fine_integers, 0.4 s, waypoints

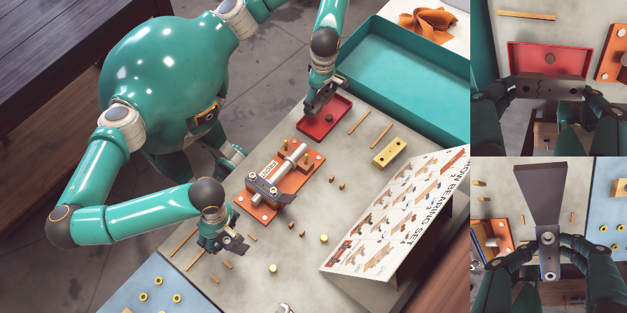R 453 -276 140, 0 -1 -100, -4 -100 1, 30, tips 0 -24 145, 12 23 146, -12 23 146. L 388 232 85, -1 1 -100, -1 -100 -1, 98, tips 0 60 146, 12 -56 146, -12 -56 147. Base. Camera 816 -483 1209, -39 32 -86, 76 64 -11
45331,-27641,13980,31356,-573,-4,2983,0,-2380,14513,1152,2301,14646,-1151,2326,14600,38751,23174,8476,-31361,119,99,9843,0,5984,14577,1151,-5565,14646,-1152,-5572,14674,0,0,0

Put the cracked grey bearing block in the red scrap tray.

45317,-27657,14036,31354,-574,-9,1536,0,-49,13545,1152,333,13888,-1152,569,13992,38682,23364,8176,-31332,325,39,8380,0,4094,14680,1152,-3918,14728,-1152,-4028,14760,-2,0,1
